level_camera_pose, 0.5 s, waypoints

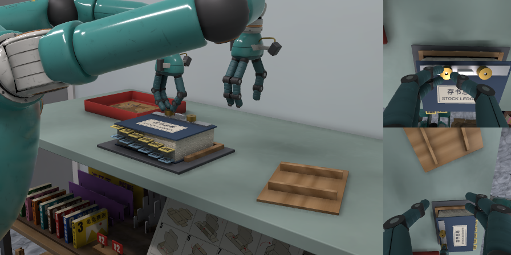R 128 232 1066, 0 100 0, -66 0 -75, 69, tips 0 -43 146, 12 43 146, -12 43 147. L -57 302 1264, 0 100 1, 74 1 -68, 12, tips 0 14 144, 12 -15 146, -12 -14 146. Base. Camera 406, 0 28 96, 100 -1 0
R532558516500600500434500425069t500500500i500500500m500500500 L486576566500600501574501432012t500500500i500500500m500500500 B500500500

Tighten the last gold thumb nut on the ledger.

R532558516500600500434500425070 L485577566499600501469501405000t500498500i500502499m500502500
